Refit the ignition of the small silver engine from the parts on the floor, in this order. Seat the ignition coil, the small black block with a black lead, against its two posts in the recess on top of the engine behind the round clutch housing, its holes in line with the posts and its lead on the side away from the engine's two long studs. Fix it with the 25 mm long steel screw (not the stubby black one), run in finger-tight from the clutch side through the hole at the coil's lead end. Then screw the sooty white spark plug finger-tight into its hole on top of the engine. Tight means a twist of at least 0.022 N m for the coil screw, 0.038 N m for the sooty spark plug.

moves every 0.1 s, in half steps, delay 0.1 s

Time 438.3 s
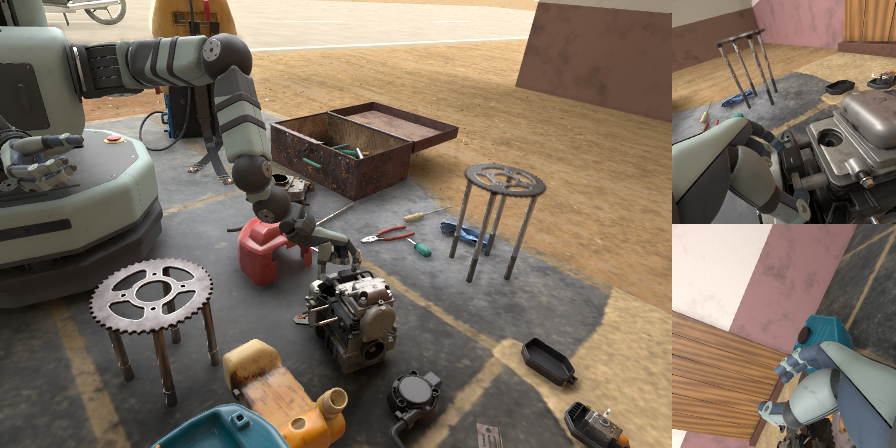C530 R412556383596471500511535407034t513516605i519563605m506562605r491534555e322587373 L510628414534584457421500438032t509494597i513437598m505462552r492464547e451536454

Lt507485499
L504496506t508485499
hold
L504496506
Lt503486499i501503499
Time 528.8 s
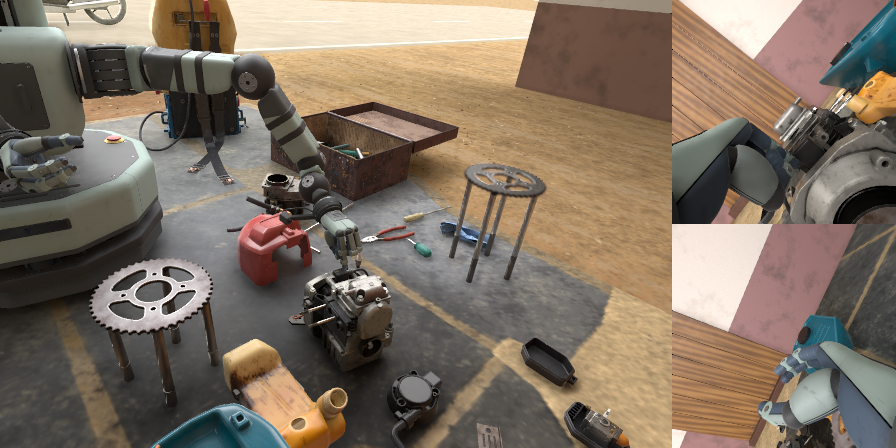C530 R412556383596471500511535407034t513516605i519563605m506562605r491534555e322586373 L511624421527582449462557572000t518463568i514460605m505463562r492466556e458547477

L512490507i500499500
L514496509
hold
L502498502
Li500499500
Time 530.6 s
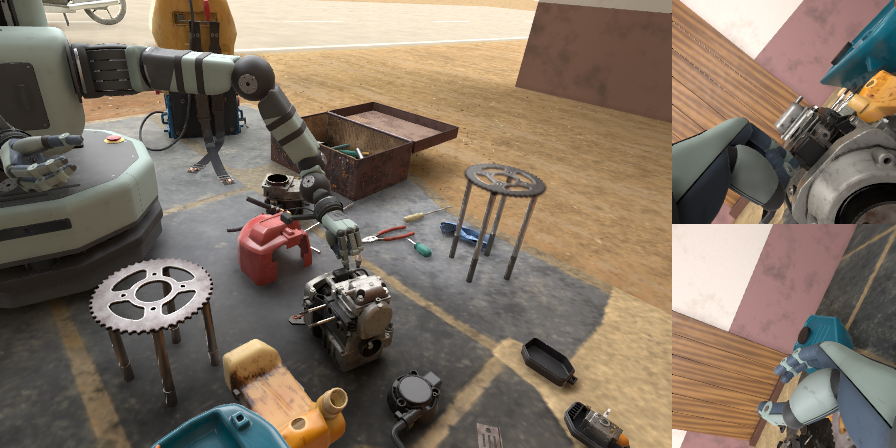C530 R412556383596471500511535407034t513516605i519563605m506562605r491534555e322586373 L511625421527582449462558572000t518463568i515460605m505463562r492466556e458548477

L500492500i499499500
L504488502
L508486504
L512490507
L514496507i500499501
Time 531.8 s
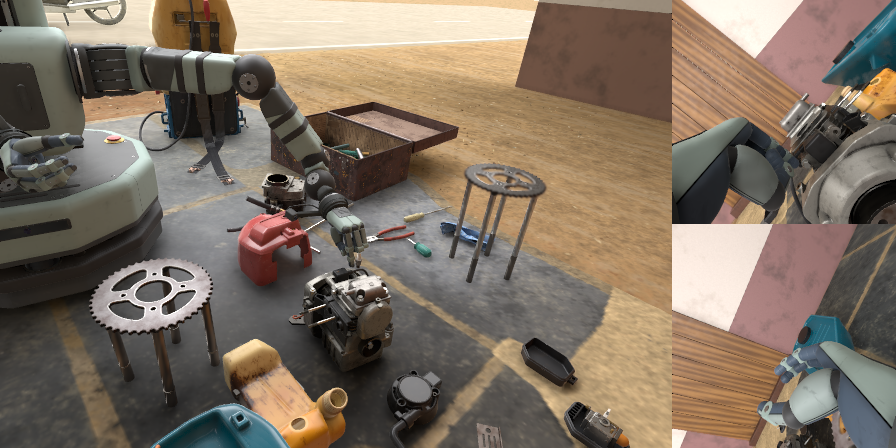C530 R412556383596471500511535407034t513516605i519563605m506562605r491534555e322586373 L514623422527582449462557572000t518463568i515460605m505463562r492466556e458547478

L494502498
L494506498
L496508498
L496506498
L492504496i500499500
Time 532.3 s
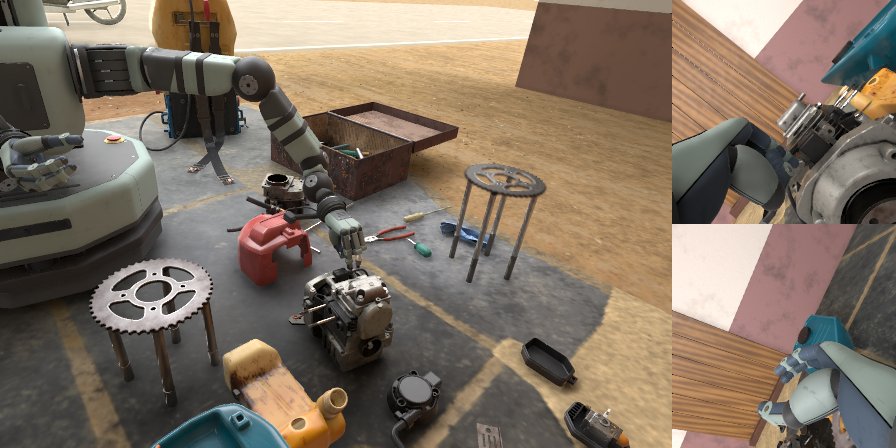C530 R412556383596471500511535407034t513516605i519563605m506562605r491534555e322586373 L513625422527582449462558572000t518463568i515459605m505463562r492466556e458548478

L490504495
L492504496i499499500
L490504495i499498501
L490502495i500503499
L494498496
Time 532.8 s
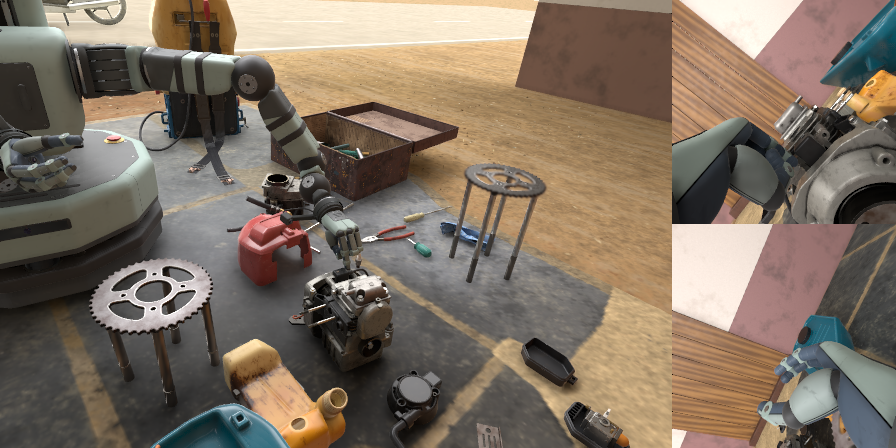C530 R412556383596471500511535407034t513516605i519563605m506562605r491534555e322586373 L511625421527582449462558572000t518463568i514457605m505463562r492466556e458547477

L500492498i501504499
L504488502i500503499
L508486504i500501500
L512490507i500501500
L514496509i500499500
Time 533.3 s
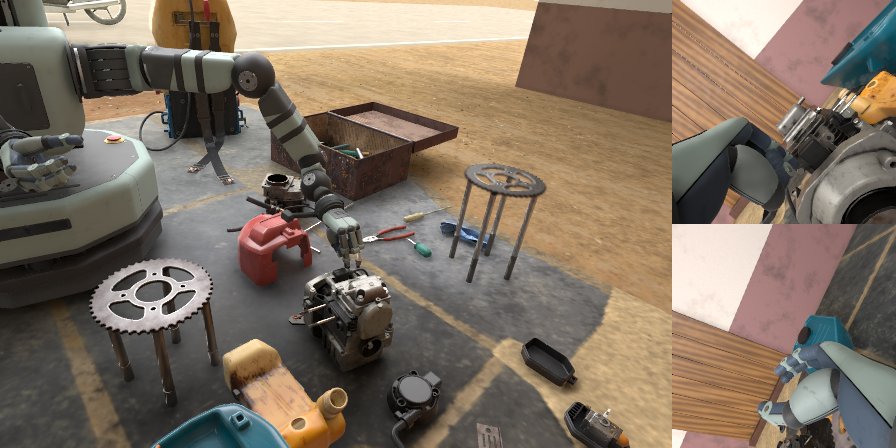C530 R412556383596471500511535407034t513516605i519563605m506562605r491534555e322586373 L513623421527582449462557572000t518463568i515460604m505463562r492466556e458546478

L510498507
hold
Li500501500
hold
L498498500i500501500
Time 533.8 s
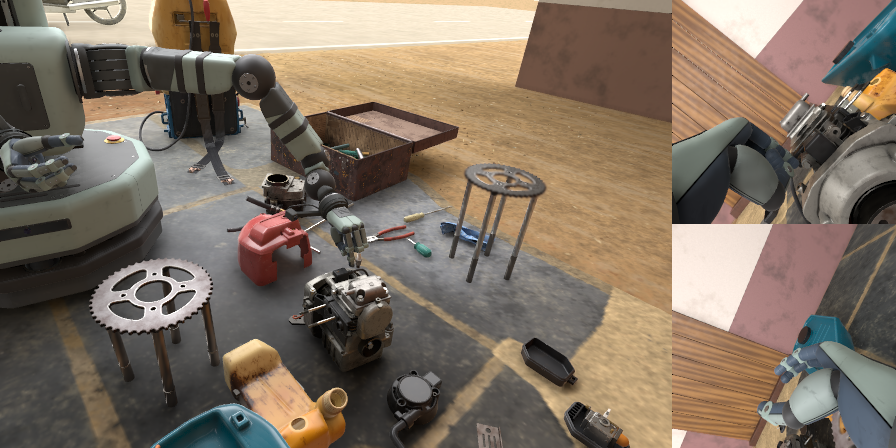C530 R412556383596471500511535407034t513516605i519563605m506562605r491534555e322586373 L514623422527582449462557572000t518463568i515460604m505463562r492466556e458547478

L496500498i500499500
L494502498
L494506498
L496508498
L496506498i500499501
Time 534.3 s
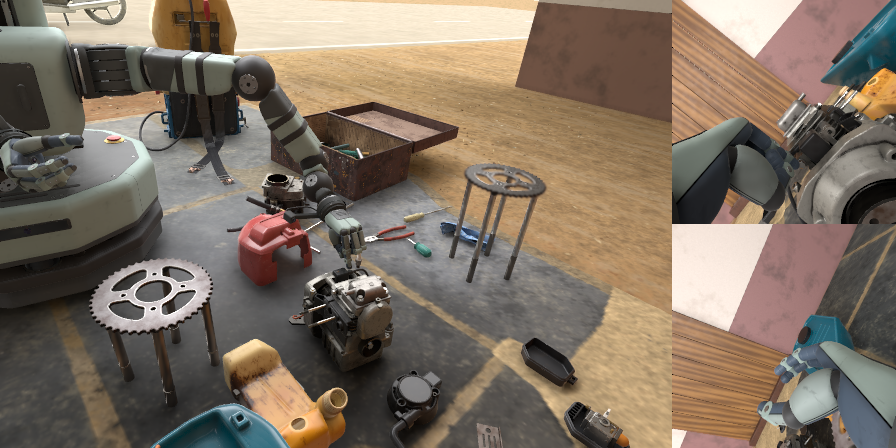C530 R412556383596471500511535407034t513516605i519563605m506562605r491534555e322586373 L513625422527582449462558572000t517463568i515462604m505463562r492466556e458548478

L492506496
L490506495i500498501
L492504496
L492504494
L492504494i499499500
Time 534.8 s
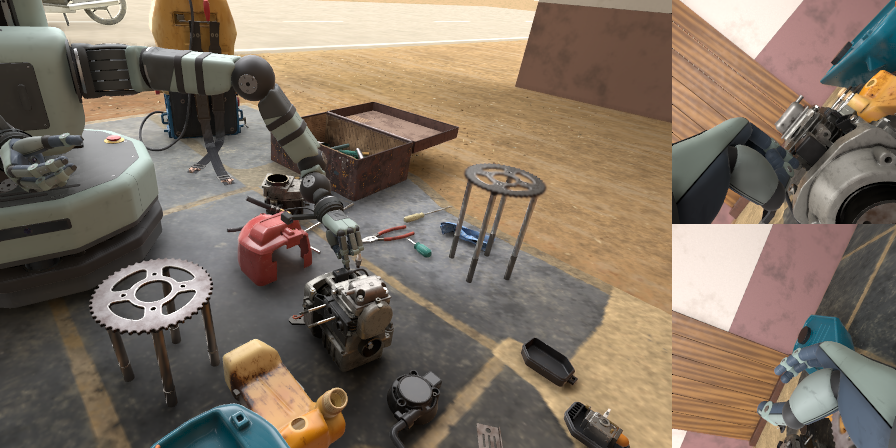C530 R412556383596471500511535407034t513516605i519563605m506562605r491534555e322586373 L511625421527582449462558572000t518463568i515461604m505463562r492466556e458548477

L496500496
L500492500i499499500
L504488502i499498501
L508486504
L512490507i500498501
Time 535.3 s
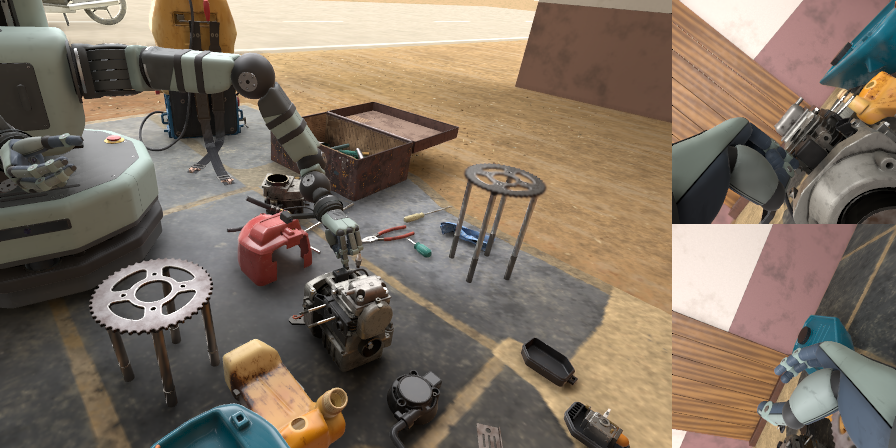C530 R412556383596471500511535407034t513516605i519563605m506562605r491534555e322586373 L512624421527582449462557572000t518463568i514459605m505463562r492466556e458546477

L514496509i500501500
Li500501500
L502498502
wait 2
L498498500
L494502498
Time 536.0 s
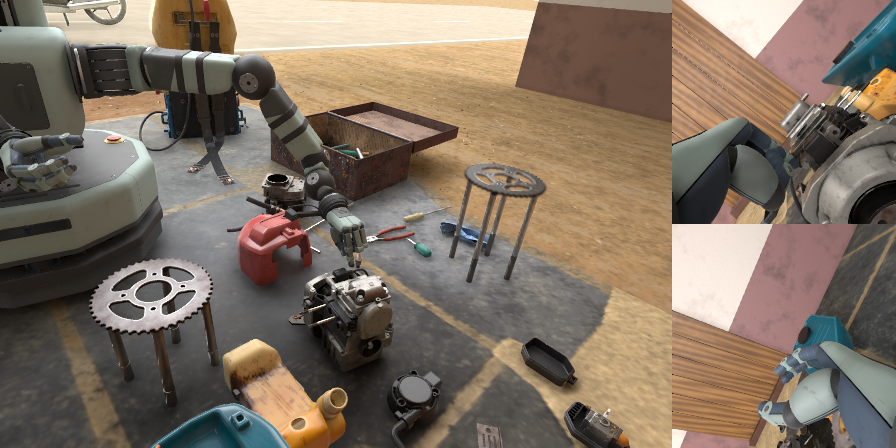C530 R412556383596471500511535407034t513516605i519563605m506562605r491534555e322586373 L514623422527582449462557572000t518463568i515460604m505463562r492466556e458547478

L494508496
L496512498
L496506498
L492506496
L490506495
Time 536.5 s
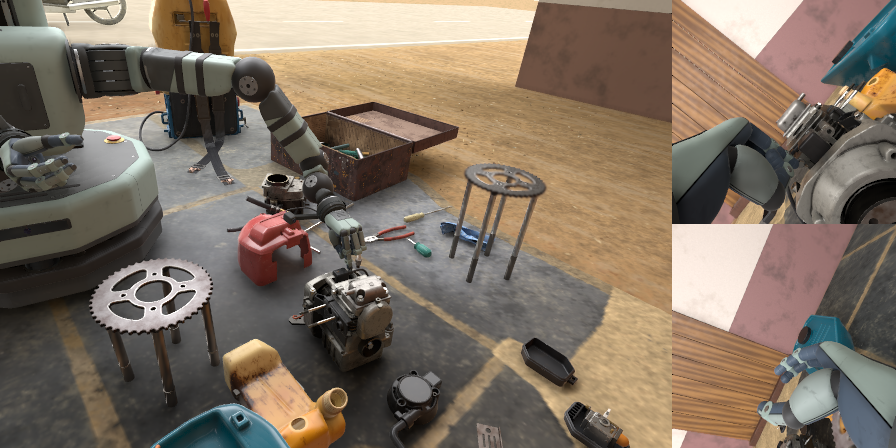C530 R412556383596471500511535407034t513516605i519563605m506562605r491534555e322586373 L513625422527581449462558572000t518463568i514460604m505463562r492466556e458548478

L490506495
L490506493
L490504493
L494500496
L500494500i500499500
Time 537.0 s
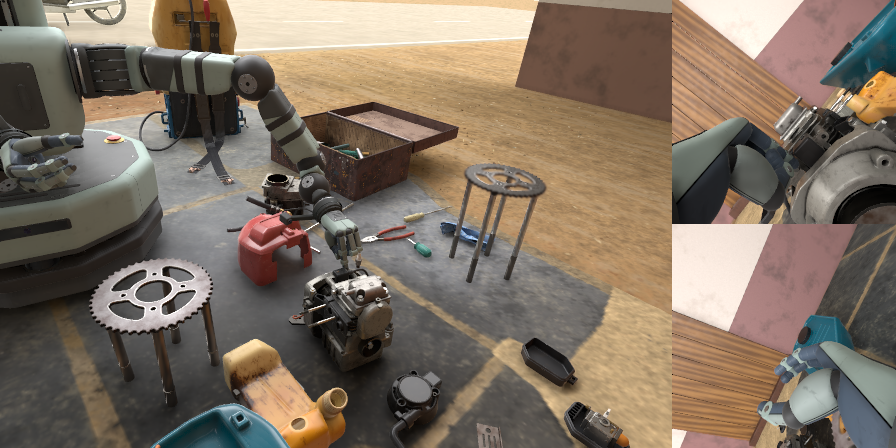C530 R412556383596471500511535407034t513516605i519563605m506562605r491534555e322586373 L511625421527582449462558572000t518463568i514460605m505463562r492466556e458547477

L504488500
L508484502
L514490507
L514496509i500499500
L508498506
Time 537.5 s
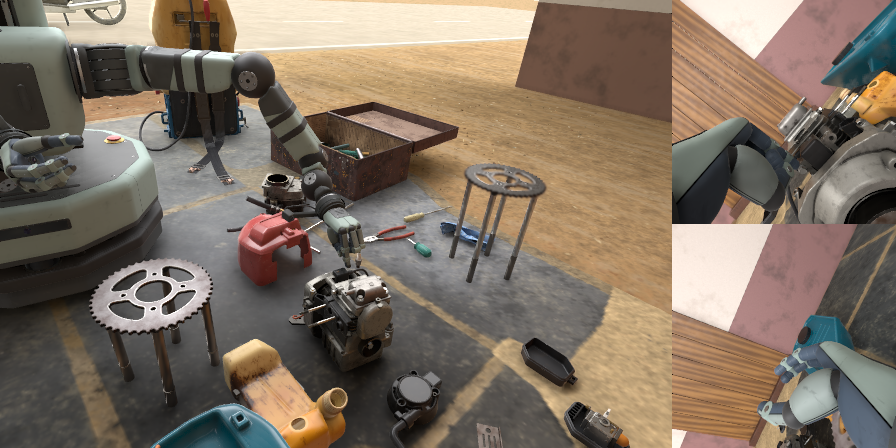C530 R412556383596471500511535407034t513516605i519563605m506562605r491534555e322586373 L513623421527582449462557572000t517463568i515461604m505463562r492466556e458547478

Li500499500
Li500499500
hold
Li499497501
L496500498
L494502498i500499501
L494508498i500499500
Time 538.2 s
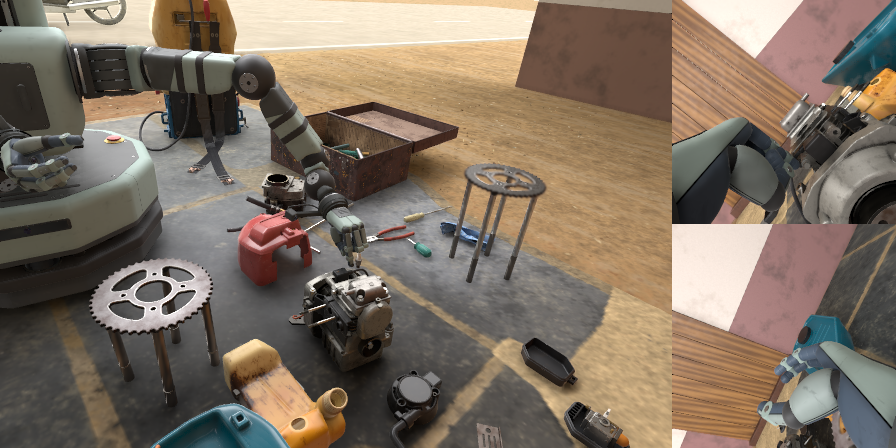C530 R412556383596471500511535407034t513516605i519563605m506562605r491534555e322586373 L514623422527582449462557572000t517463568i515461604m505463562r492466556e458547478

L496510498i500499500
L496508498i499500500
L492508496
L490508495
L490508493i500499500
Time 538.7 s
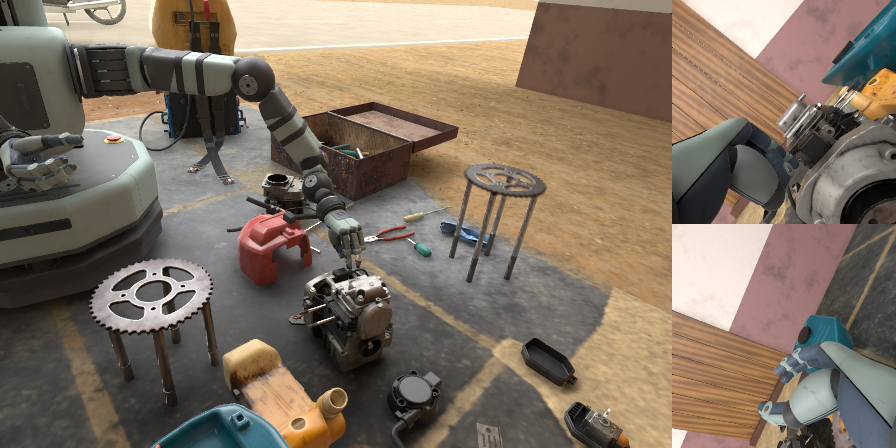C530 R412556383596471500511535407034t513516605i519563605m506562605r491534555e322586373 L512625422527581449462558572000t518463568i515461604m505463562r492466556e458548478

L490506493
L490506493i500498501
L496500496i500498501
L500494500i500498501
L504488502i500501500
